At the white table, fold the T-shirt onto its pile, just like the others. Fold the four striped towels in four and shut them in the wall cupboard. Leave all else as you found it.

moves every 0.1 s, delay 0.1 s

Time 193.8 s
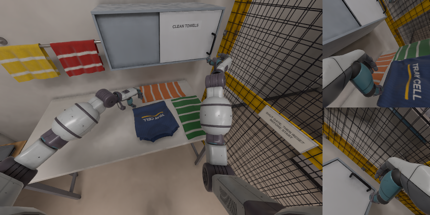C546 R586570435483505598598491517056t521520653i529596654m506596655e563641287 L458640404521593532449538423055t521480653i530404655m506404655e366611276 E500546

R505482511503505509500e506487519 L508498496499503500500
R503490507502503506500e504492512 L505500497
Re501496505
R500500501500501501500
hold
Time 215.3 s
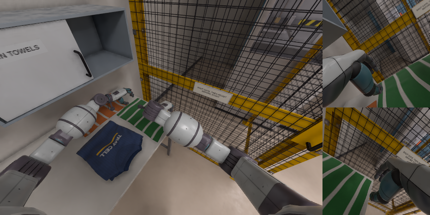C546 R508649381510598515556482581050t521523653i530593655m506593654e584631295 L435654427530585543451553431050t521477653i529407655m506407655e377621278 E500546

Le525523496
Le527522496
Le529521497
Le531520498
Le532519500
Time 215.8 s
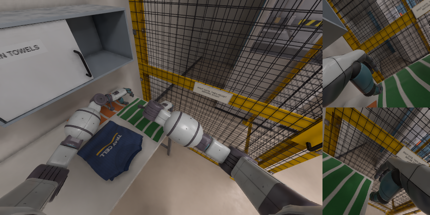C546 R508649381510598515556482581050t521523653i530593655m506593654e584631295 L435654428530585543451553431050t521477653i529407655m506407655e392632276 E500546

L500501500e525514500
Le512506500
hold
hold
hold
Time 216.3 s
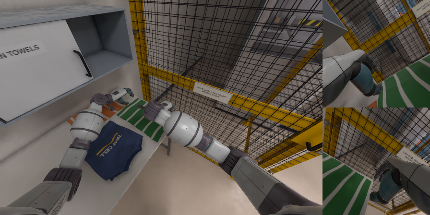C546 R508649381510598515556482581050t521523653i530593655m506593654e584631295 L435654428530585543451553431050t521477653i529407655m506407655e399636276 E500546

hold
R500503500 L499502502498500501500
R499509500499500501500 L497507503496500503500
R498517501497500502500 L495513506492499505500
R498522501497499502500 L494518509489499507500
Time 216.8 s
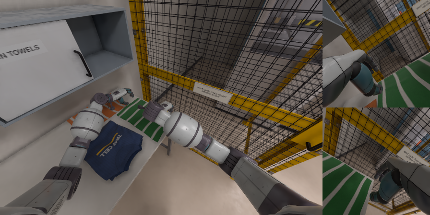C546 R508652381509599514557484581050t521523653i530593655m506593654e583632294 L434657428528588540450548428050t521477653i529407655m506407655e398634279 E500546

R498525501497499502500 L493519512488499508500
R498526501497499502500e500505494 L492521512487499509500
R498527501496499503500e500504495 L492521511487499509500
R498526501496499503500 L493521511487499509500
R497525501497499503500 L493520511488499509500
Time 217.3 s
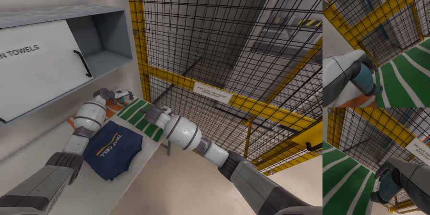C546 R506666381505600506556492583050t521523653i530593655m506593654e582635290 L429668433513597518446522419050t521477653i529407655m506407655e399625293 E500546

R498524500497500502500 L493519510489499509500
R499518500498500502500 L494514507491500507500
R499511501 L497508505494500504500
R500505500500500501500 L499503502
L500501500
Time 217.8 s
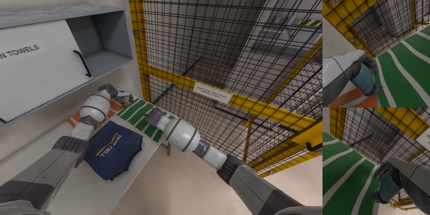C546 R505675381502600503555497583050t521523653i530593655m506593654e581637288 L426676437502600502445503417050t521477653i529407655m506407655e403618303 E500546

hold
hold
hold
hold
R500501500 L500502500
R500503500 L500504500
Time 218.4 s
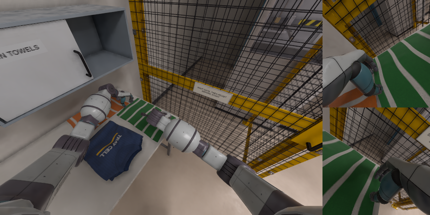C546 R505676381501600503556497583050t521523653i530593655m506593654e581637288 L426677437501600502445503417050t521477653i529407655m506407655e403618303 E500546

R500507500 L501507500
R500510500 L501510500
R500512499e501500499 L501512500
R500511499 L501511500
R500508500 L501507500
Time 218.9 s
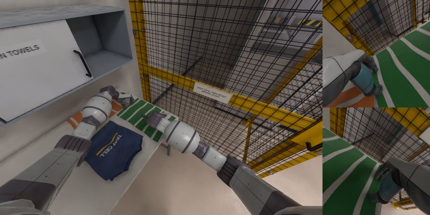C546 R505681381501600503556497583050t521523653i530593655m506593654e581638287 L427682437502600502445503417050t521477653i529407655m506407654e405619304 E500546

R500506499 L501505499
L500505499i500499500
hold
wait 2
Rt500503501i500495500m500496500 Lt500497500i500504500m500504500
Rt500504501i500494500m500495500 Lt500496500i500505500m500505500
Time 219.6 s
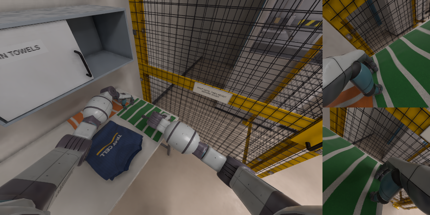C546 R505682381501600502556498583049t521524653i530593655m506593654e581638287 L427682437501600502445502417049t521477653i529407655m506407654e405618305 E500546

Rt500504500i500494500m500495500 Li500505500m500505500
R501503501500500499500t500505500i500493500m500495500 Lt501496500i500505500m500505500
Rt500506500i500493500m500495500 Lt501496500i500505500m500505500
Ri500493500m500495500 Lt501496500i500505500m500505500
Rt500506499i500493499m500495500 Lt500495500i500506500m500505500
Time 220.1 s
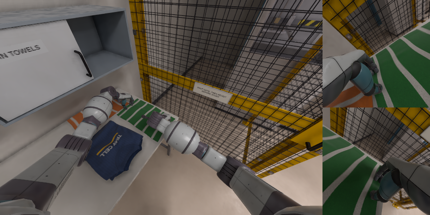C546 R505681381501600502556498583035t522529654i530582655m506585654e581638287 L427682437501600502445502417039t521474653i529415655m506415654e405618305 E500546

Rt500506499i500493499m500495500 Li500506500m500505500
Rt500506500i500494500m500495500 Lt500495500i500506500m500505500
Ri500495500m500495500 Lt501494500i500506500m500505500
Rt500504500i500495500m500495500 Li500506500m500505500
Rt500506500i500494500m500495500 Lt500494500i500506500m500505500
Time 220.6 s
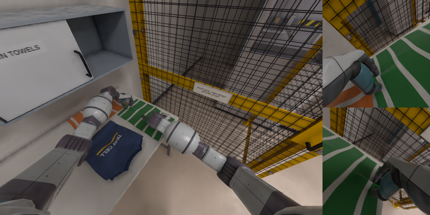C546 R505681381501600502555498583020t522535654i530573655m506577654e581638287 L427682437501600502445502417026t521470653i529423655m506423654e405618305 E500546

Rt500506500i500494500m500495500 Lt500494500i500507500m500505500
Rt500506500i500494500m500495500 Lt500493500i500507500m500505500
Rt500507500i500493500m500495500 Lt500493500i500507499m500505500
Rt500507499i500493499m500495500 Lt500493500i500508499m500505500
Rt500508499m500495500 Lt500493499i500507499m500505500
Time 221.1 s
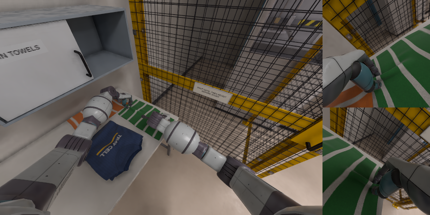C546 R505681381501600502556498583006t522541654i530566656m506569655e581638287 L427682437501600502445502417010t521463654i529433655m506431654e405618305 E500546

Rt500503499m500495500 Lt500492499m500505500
Ri500497499m500494500 Lt500497499m500505500
Rt500505499m500499500 Li500502500m500505500
R500504501t501517495i499489496m500497497 Lt501489498i500506498m500502499
Rt502529490i498482492m501493495 Lt502476493i499514494m500504496
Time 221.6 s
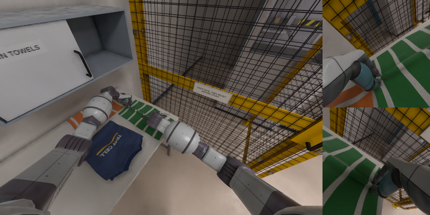C546 R505681381501600502556498583002t522542654i530564655m506564655e581638287 L427682437501600502445503417003t521462654i530438655m506438655e405618304 E500546

Rt503537485i498476489m501490494 Lt504465487i499521490m500508494
Lt504462485i499522490m501510495
hold
Lm501508496
Rt504536485 Li499523489
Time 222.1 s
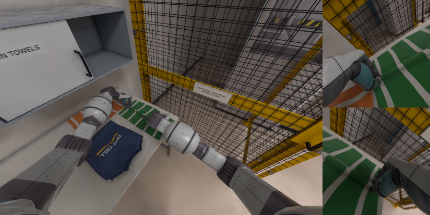C546 R505681381501600502556497583000t522544654i529564655m506563654e581638287 L427682437501600502445503417000t521459654i530438655m507439653e405619304 E500546

Lt504463485m500509495
Ri499475489
hold
Rm500490495
hold
Rt504537485
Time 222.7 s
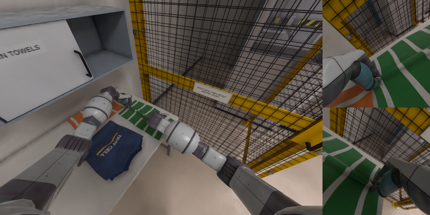C546 R505681381501600503556497583000t522543654i530563655m505562653e581638287 L427682437501600502445503417000t521459654i529438655m506439653e405619304 E500546

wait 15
R501500500501500499500 L500500501502500499500
R501495500502500498500 L500495501504500498500
R501486500504500497500 L499487501506500495500
R501477501506500496500 L499478501509500493500
R502475501507500495500 L499475502511500493500
